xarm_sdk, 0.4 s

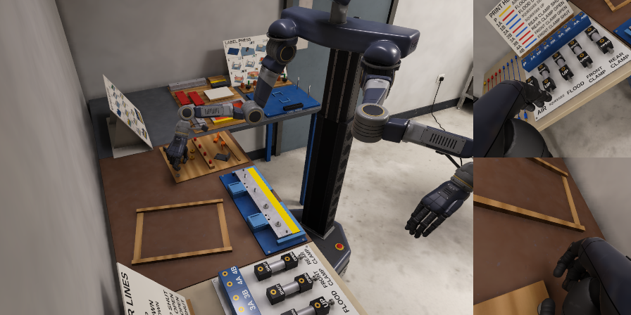R 556 -360 71, -1 1 -100, 93 36 0, 18, tips 17 24 106, 17 70 108, 6 44 75, -10 40 66, -21 40 59. L 401 560 274, 0 0 -100, -92 38 0, 96, tips 15 12 123, 21 -106 124, 4 -106 125, -13 -107 122, -28 -104 102. Base. Camera 1257 632 1014, -58 -55 -60, -68 73 -1
right.set_servo_cartesian([555.8, -359.5, 70.9, -179.9, -0.6, 111.1])
right.set_gripper_position(157)
right.move_thumb(16.9, 24.1, 106.3)
right.move_index(16.8, 69.6, 108.1)
right.move_middle(6.3, 43.9, 74.5)
right.move_ring(-9.7, 40.4, 66.1)
right.move_little(-21.1, 39.5, 59.0)
left.set_servo_cartesian([401.1, 559.6, 273.6, 179.9, -0.2, -112.6])
left.set_gripper_position(850)
left.move_thumb(15.1, 12.0, 123.1)
left.move_index(21.1, -105.7, 124.2)
left.move_middle(4.0, -106.2, 125.3)
left.move_ring(-12.5, -106.9, 121.5)
left.move_little(-28.1, -104.4, 102.2)
base.move(0.0, 0.0, 0.0)

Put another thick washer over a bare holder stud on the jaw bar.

right.set_servo_cartesian([561.9, -391.9, 35.4, -179.9, -0.2, 111.1])
right.set_gripper_position(153)
right.move_thumb(16.6, 24.2, 106.4)
right.move_middle(6.3, 44.0, 74.6)
right.move_ring(-9.7, 40.4, 66.2)
right.move_little(-21.8, 39.6, 58.5)
left.set_servo_cartesian([401.1, 559.2, 273.8, 179.8, -0.3, -112.6])
base.move(0.1, 0.0, 0.0)
